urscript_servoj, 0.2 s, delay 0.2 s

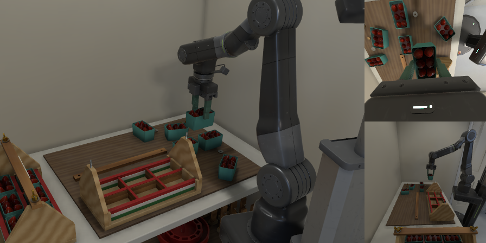R joints -20 23 89 0 67 93, 494 91 240, 0 0 -100, -95 -30 0, 54. Torso joints 455. Base. Camera -676 552 834, 85 -29 -45, -29 -95 5
servoj([-0.3545, 0.4094, 1.5609, -0.0022, 1.1697, 1.6170])
rq_move(129)
set_torso([0.455])
set_base([0.000, 0.000, 0.0000])

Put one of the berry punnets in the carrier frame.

servoj([-0.5578, 0.3860, 1.5422, -0.0004, 1.2133, 1.8191])
rq_move(140)
